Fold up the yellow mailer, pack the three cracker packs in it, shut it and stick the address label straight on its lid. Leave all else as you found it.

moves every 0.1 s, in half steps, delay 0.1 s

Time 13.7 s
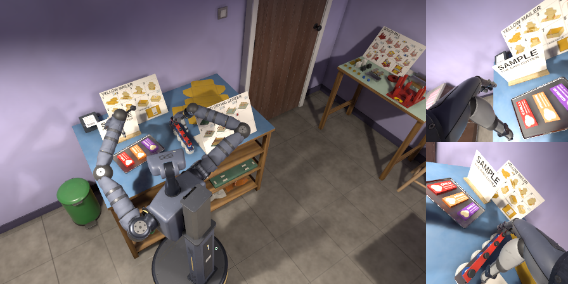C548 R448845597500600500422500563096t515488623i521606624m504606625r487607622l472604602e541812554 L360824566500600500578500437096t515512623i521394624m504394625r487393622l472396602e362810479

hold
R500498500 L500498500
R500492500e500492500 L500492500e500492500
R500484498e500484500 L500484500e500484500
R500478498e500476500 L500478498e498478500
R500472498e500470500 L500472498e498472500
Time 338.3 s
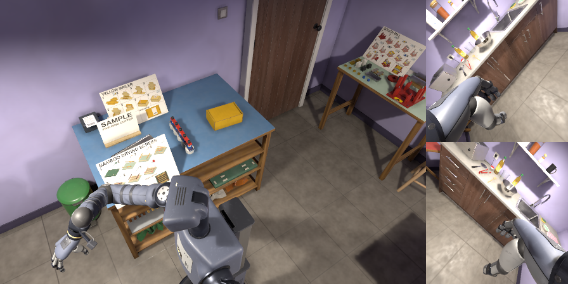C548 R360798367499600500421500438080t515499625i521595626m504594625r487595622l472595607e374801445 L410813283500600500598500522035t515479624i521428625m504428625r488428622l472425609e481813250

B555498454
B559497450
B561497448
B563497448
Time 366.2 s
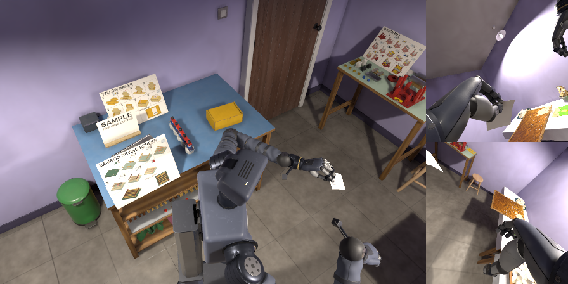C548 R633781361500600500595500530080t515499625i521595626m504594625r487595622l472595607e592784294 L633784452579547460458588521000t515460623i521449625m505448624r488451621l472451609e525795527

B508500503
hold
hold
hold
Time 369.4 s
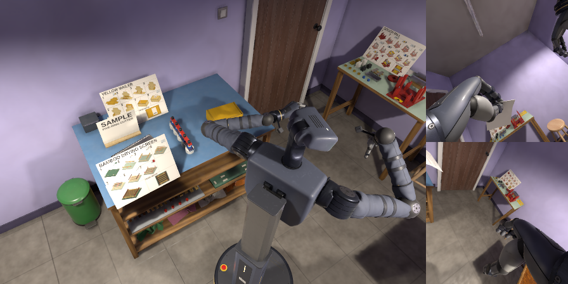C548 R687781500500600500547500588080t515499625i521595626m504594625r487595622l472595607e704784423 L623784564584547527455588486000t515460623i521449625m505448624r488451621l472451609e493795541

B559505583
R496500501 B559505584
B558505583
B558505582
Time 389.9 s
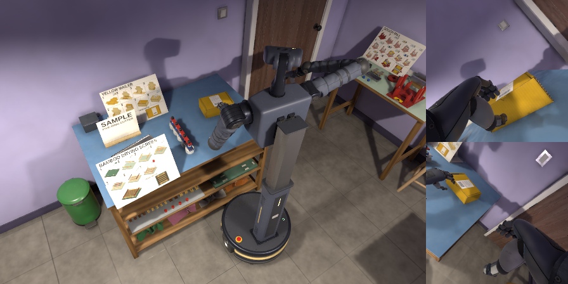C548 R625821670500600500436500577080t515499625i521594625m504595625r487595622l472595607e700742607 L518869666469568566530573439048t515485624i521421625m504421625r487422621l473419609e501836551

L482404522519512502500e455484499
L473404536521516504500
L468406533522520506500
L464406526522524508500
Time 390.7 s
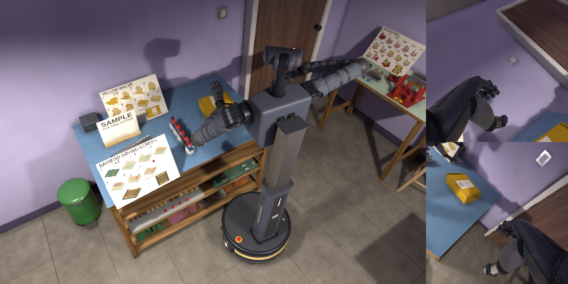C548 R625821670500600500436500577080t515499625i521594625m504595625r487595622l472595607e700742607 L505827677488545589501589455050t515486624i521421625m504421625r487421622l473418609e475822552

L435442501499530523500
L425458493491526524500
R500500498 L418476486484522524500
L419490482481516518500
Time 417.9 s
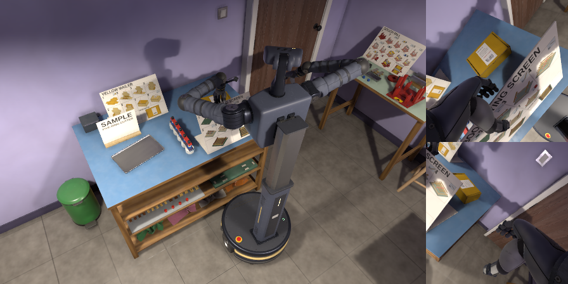C548 R625821670500600500436500577080t515499625i521594625m504595625r487595622l472595607e700742607 L516836638516587453521450416070t515496624i521411626m504411625r487411622l473412609e462780578

L488458519
L486454523e500470510
L486448523
L484440524
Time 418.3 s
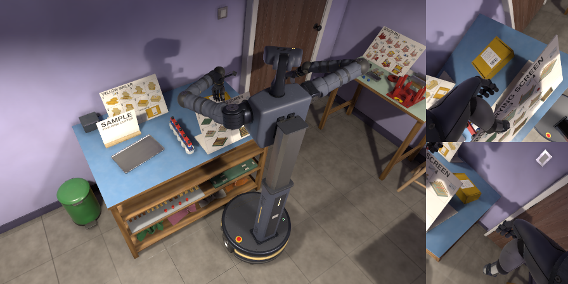C548 R625821670500600500436500577080t515499625i521594625m504595625r487595622l472595607e700742607 L514828642516587453521450416070t515496624i521411626m504411625r487411622l473412609e462776579

L480436510500496500500
L474438483500492500500
L468444454498486502500
L464446432498482502500
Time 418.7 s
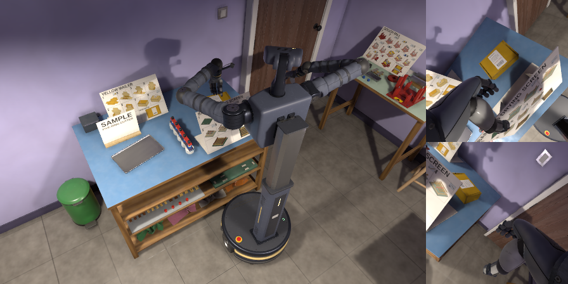C548 R625821670500600500436500577080t515499625i521594625m504595625r487595622l472595607e700742607 L508813640518587454527450417070t515496624i521411626m504411625r487411622l473412609e458768577

L463448422498480502500
L463448422498480502500e458472433
L463448422498480500500
L464448424496480501500
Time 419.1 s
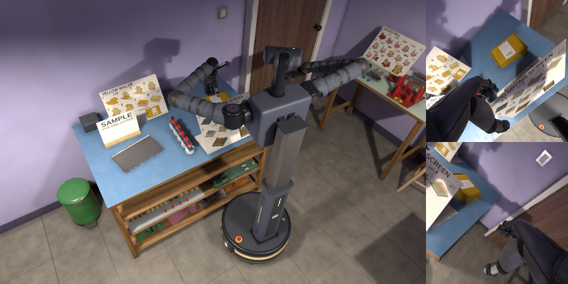C548 R625821670500600500436500577080t515499625i521594625m504595625r487595622l472595607e700741607 L501803625523587457538451422070t515496624i521411626m504411625r487411622l473412609e451764566

L471462441496484503500
L486480470
hold
hold
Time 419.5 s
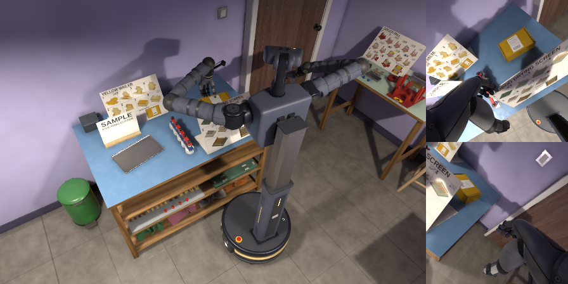C548 R625821670500600500436500577080t515499625i521594625m504595625r487595622l472595607e700741608 L497796615526587458546451426070t515496624i521411626m504411625r487411622l473412609e446760556

hold
hold
hold
hold
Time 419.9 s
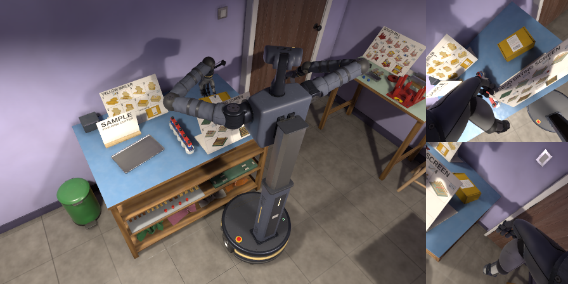C548 R625821670500600500436500577080t515499625i521594625m504595625r487595622l472595607e700741608 L497796615526587457546450426070t515496624i521411626m504411625r487411622l473412609e446760556

hold
hold
hold
hold
hold
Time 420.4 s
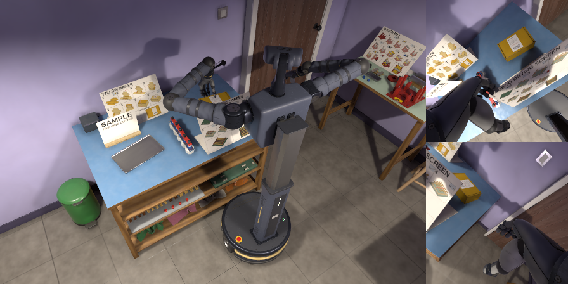C548 R625821670500600500436500577080t515499625i521594625m504595625r487595622l472595607e700741608 L497796615526587457546450426070t515496624i521411626m504411625r487411622l473412609e446760556

hold
hold
hold
hold
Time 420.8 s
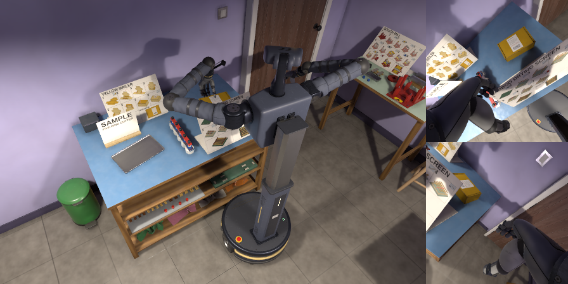C548 R625821670500600500436500577080t515499625i521594625m504595625r487595622l472595607e700741608 L497796615526587457546450426070t515496624i521411626m504411625r487411622l473412609e446760556

hold
hold
hold
hold
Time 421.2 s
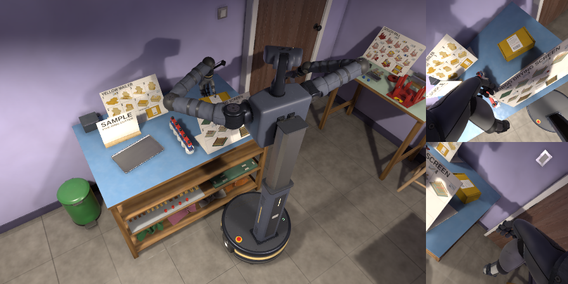C548 R625821670500600500436500577080t515499625i521594625m504595625r487595622l472595607e700741608 L497796615526587457546450426070t515496624i521411626m504411625r487411622l473412609e446760556

done
